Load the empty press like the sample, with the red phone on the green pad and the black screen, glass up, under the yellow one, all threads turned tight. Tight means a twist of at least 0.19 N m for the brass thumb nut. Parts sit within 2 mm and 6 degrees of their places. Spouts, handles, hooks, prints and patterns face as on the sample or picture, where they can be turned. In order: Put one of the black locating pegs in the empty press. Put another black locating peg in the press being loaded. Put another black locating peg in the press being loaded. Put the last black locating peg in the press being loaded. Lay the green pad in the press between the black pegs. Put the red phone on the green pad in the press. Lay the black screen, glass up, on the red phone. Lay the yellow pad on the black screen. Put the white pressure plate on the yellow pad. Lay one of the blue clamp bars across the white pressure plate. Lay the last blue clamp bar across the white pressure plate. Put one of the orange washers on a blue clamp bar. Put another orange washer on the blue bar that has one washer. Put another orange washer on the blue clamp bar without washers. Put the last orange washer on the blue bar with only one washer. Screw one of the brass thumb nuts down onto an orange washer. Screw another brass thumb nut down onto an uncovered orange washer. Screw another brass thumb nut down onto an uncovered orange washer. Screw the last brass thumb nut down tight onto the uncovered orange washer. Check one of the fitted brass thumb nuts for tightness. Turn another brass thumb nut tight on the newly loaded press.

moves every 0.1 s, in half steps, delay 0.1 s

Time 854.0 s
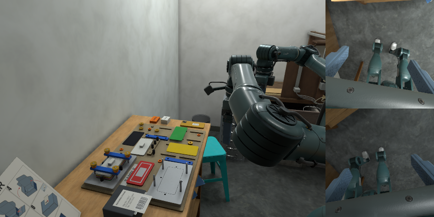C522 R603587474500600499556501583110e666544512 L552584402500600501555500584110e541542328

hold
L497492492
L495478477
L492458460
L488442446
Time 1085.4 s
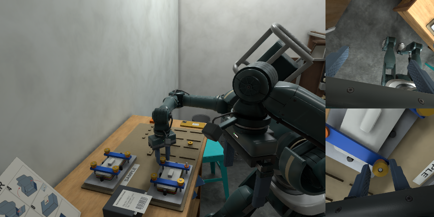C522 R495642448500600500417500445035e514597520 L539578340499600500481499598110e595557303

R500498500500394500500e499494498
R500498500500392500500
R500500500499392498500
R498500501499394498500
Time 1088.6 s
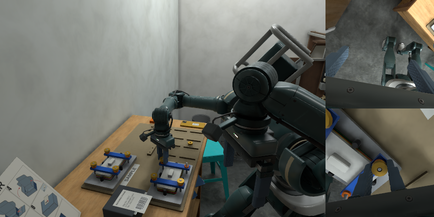C522 R495642448500600499445501583027e514598520 L539578340499600500481499598110e595558304

R500500500500606500500
R498500501500606500500
R499500503500606500500
R499500503500608500500
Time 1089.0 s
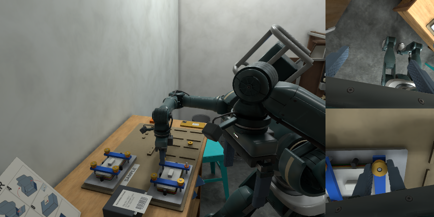C522 R495642448501600499529501596027e514598520 L539578340499600500481499598110e595558304

R499500503500608500500e501496502
R499500503500606500500
R499500503500608500500
R500500504500610500500
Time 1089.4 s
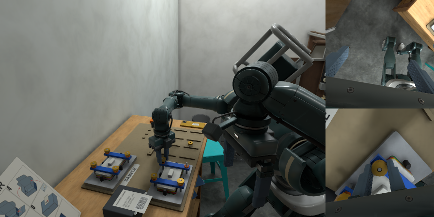C522 R495642447501600499584500554027e514598520 L539578340499600500481499598110e595557304

R500500504502608499500
R500500504502606499500e500496500
R502500503502606499500
R502500503502608499500
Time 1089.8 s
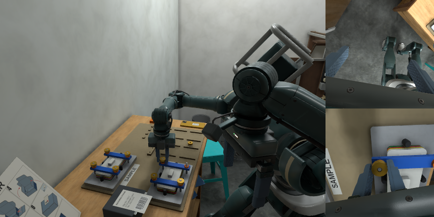C522 R495642447501600499598499478027e514598520 L539578340499600500481499598110e595557304

R502500503502606499500
R502500503502606499500e500494500
R502502503502608499500
R504502502502608499500
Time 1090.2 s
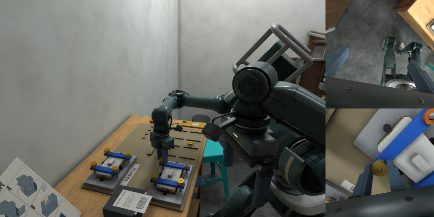C522 R494642448501600499553499415027e514597520 L539578340499600500481499598110e595557304

R504502502502608499500
R504502502502608499500
R504502502502606499500e500498500
R504502502502606499500 Le497506502
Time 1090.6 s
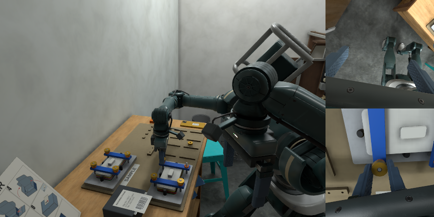C522 R494642448500600499476499403027e514597520 L539578340499600500481499598110e595557303

R504502502502606499500e499496498
R503502501502606499500
R503502501500606500500
R503502501500608500500
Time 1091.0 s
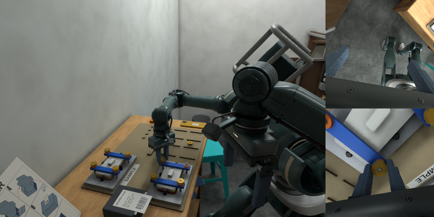C522 R494642448500600499410500457027e514597520 L539578340499600500481499598110e595558304

R503502501500600500500
R503502501500564500500
hold
hold
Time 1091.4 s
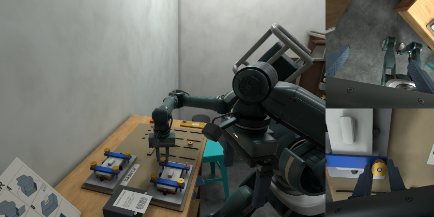C522 R495642448500600499400500503027e514597520 L539578340499600500481499598110e595558303

R502502499500500500500
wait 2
R502500499500454500510e499492498
R502500499500410500509
R502500499500394500500
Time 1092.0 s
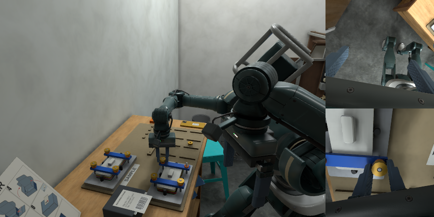C522 R495642448500600499400500492027e514597520 L539578340499600500481499598110e595558304

R498498501500392500500
R498498501500392500500
R500500500500392500500
R500500500500394500500
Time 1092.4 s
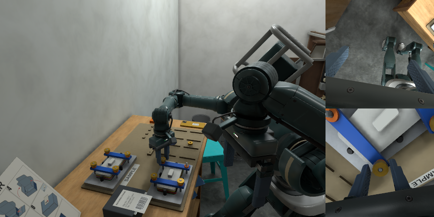C522 R495642448501600499444500417036e514597520 L539578340499600500481499598110e595558304

R500500500500392500500
R500500500500392500500
R500500500500392500500
R500500500500394500500
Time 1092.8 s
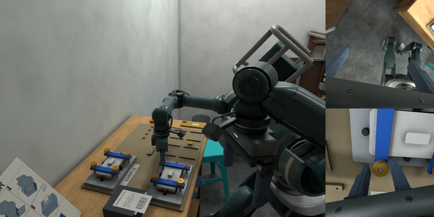C522 R495642448501600500510500400036e514598520 L539578340499600500481499598110e595558304

R500500500500394500500e500494500
R500500500499392498500
R500500500499392498500
R500500500500394500500
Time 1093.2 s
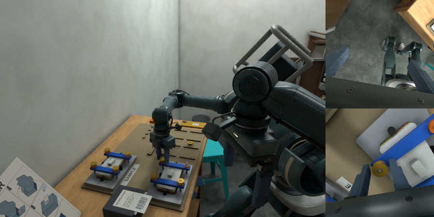C522 R495642448501600499578499437036e514597520 L539578340499600500481499598110e595558304

R500500500500394500500
R500500500500392500500
R500500500500392500500
R500500500500394500500
